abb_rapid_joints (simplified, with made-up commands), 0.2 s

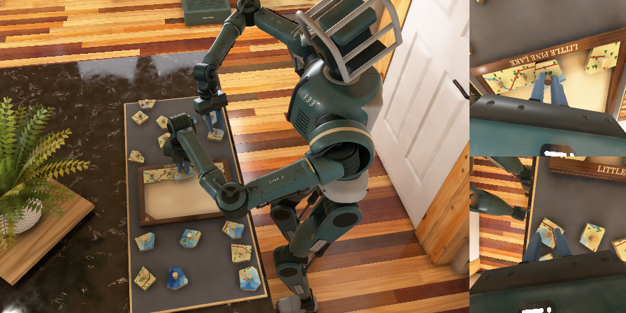R joints 96 46 -110 109 -72 65 -66, 393 -135 53, -18 29 -94, 86 52 0, 27. L joints 72 20 -75 85 -108 97 -47, 495 62 50, 0 0 -100, -95 31 0, 13. Torso joints 460. Base. Camera 363 1033 1236, -2 -66 -75, -100 1 2
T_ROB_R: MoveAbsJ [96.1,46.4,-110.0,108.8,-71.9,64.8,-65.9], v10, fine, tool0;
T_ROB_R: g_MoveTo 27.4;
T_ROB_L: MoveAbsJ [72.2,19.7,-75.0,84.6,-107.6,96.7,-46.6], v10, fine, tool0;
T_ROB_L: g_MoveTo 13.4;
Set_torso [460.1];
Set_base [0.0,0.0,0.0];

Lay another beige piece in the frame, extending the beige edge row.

T_ROB_R: MoveAbsJ [94.6,46.0,-110.6,108.3,-73.2,63.5,-66.2], v80, fine, tool0;
T_ROB_L: MoveAbsJ [71.7,19.3,-75.4,83.7,-108.2,95.9,-47.0], v40, fine, tool0;
T_ROB_L: g_MoveTo 0.5;
Set_base [-0.1,-0.2,0.0];
